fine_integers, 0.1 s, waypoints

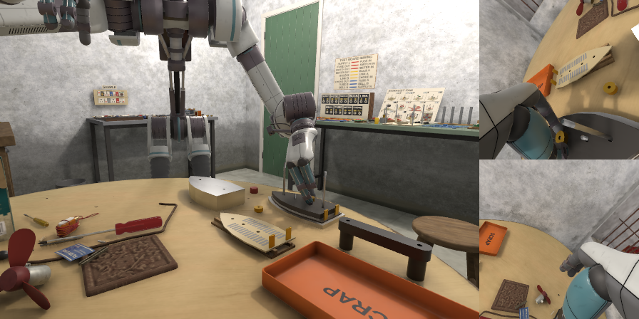R 613 -211 423, 0 0 -100, 100 0 0, 119, tips 21 -14 152, 30 130 154, 6 130 155. L 622 292 54, 18 27 -95, -83 55 0, 7, tips 21 -38 153, 23 -77 155, 9 -55 80. Base. Camera 1236 -54 291, -95 25 -21, 25 97 0
61285,-21125,42265,22199,22203,-18,11900,2128,-1357,15191,2995,12957,15361,574,13026,15452,62162,29202,5356,-13403,25051,2272,715,2086,-3834,15283,2347,-7717,15480,901,-5461,7978,0,0,0

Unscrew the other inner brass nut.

61318,-21135,42352,22212,22217,-4,11900,2125,-1353,15192,2996,12954,15362,572,13023,15453,62132,29245,5502,-18026,22157,3234,0,2210,-4670,15051,2452,-6921,15240,899,-5455,7961,24,5,1
